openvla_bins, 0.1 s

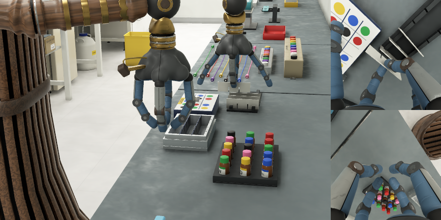R -3 27 1314, 2 95 31, 14 -31 94, 29, tips 0 -24 179, 24 0 179, 0 24 178, -24 0 178. L 246 -97 1968, 3 95 31, 23 -31 92, 0, tips 0 8 177, 123 0 174, 0 -8 177, -124 0 174. Camera 625, -2 -95 -31

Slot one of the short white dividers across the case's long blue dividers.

128 128 128 128 128 128 37 128 128 128 128 128 128 128 128 128 128 128 128 119 133 112 128 128 128 0 128 128 128 127 128 128 128 128 128 130 128 129
